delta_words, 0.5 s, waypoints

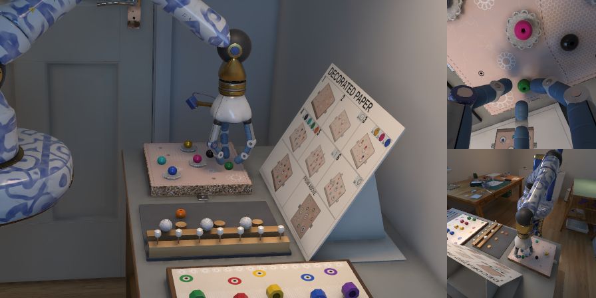R 43 635 1544, 0 100 0, 72 0 69, 27, tips 0 -22 147, 19 11 146, -19 11 146. Base. Camera 1474, 2 37 93, 100 -5 0

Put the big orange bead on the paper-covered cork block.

R left 78 up 13 near 171 open 1t500500500i500500500m500500500 B500500500
